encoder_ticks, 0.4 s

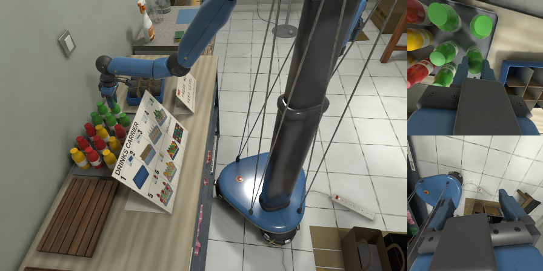R joints 49 4 110 0 -114 -49, 321 -495 975, 0 0 -100, 0 -100 0, 94. L joints 67 28 67 0 -83 3, 301 736 927, 7 18 -98, 94 -34 0, 29. Torso joints 798. Base. Camera -736 491 1761, 64 -11 -76, -25 -96 -7
2608,2096,3297,2047,751,1488,94,2809,2363,2810,2044,1100,2082,29,798,0,0,2048

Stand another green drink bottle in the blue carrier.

2608,2096,3295,2047,752,1488,94,2748,2358,2941,2031,973,2140,23,798,0,0,2048
